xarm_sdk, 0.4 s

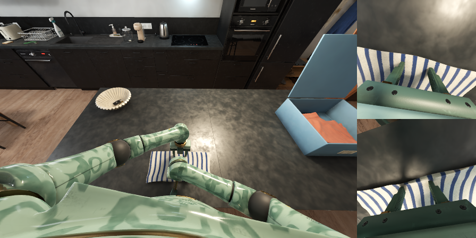R 265 39 17, 10 1 -99, -13 99 0, 60. L 392 56 16, -11 -1 -99, 14 -99 -1, 60. Base. Head 10 50. Camera 91 13 713, 63 11 -77, 17 -99 0
right.set_servo_cartesian([264.5, 39.1, 16.6, -179.7, 5.9, -172.5])
right.set_gripper_position(464)
left.set_servo_cartesian([392.3, 56.3, 16.0, -179.7, 6.2, 7.8])
left.set_gripper_position(465)
base.move(0.0, 0.0, 0.0)
head.move(9.9, 50.0)

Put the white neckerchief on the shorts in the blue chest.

right.set_servo_cartesian([264.1, 39.4, 11.7, -179.9, 6.0, -172.5])
left.set_servo_cartesian([392.3, 55.8, 10.9, -179.7, 5.7, 7.7])
